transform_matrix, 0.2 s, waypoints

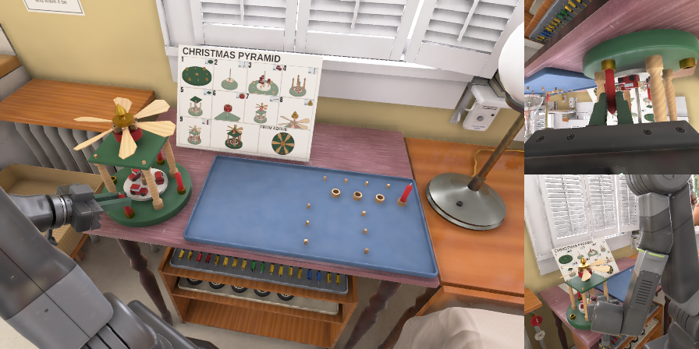R 289 243 85, 86 -17 -47, 20 98 0, 13. Base. Camera 61 -282 643, 60 38 -70, 54 -84 1
matrix: -0.465 0.197 0.863 0.289 0.093 0.980 -0.174 0.243 -0.880 0.000 -0.474 0.085; gripper: 0.013
base: 0.000 0.000 0.000

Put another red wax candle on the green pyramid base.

matrix: -0.459 0.205 0.865 0.288 0.089 0.979 -0.185 0.243 -0.884 -0.008 -0.467 0.080; gripper: 0.010
